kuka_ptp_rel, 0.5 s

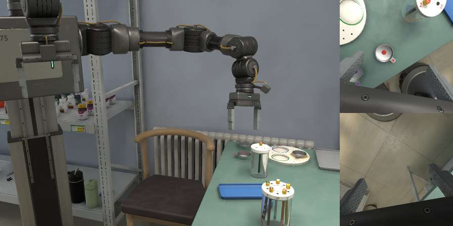R joints 127 -5 -105 93 -69 36 -171, 456 34 1187, 0 0 -100, 0 100 0, 110. L joints 77 83 -82 74 -73 11 86, 435 670 976, 24 -16 -96, 5 -98 18, 110. Torso joints 800. Camera 1279 -42 1349, -86 42 -28, 45 89 -2

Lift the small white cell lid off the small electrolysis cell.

R: PTP_REL {A1 -0.32, A2 -0.04, A3 -0.05, A4 0.18, A5 0.12, A6 -0.39, A7 0.23}
L: PTP_REL {A1 15.01, A2 -9.27, A3 -13.51, A4 -0.22, A5 -2.02, A6 -5.75, A7 8.30}
SET_torso({t1 3.0})
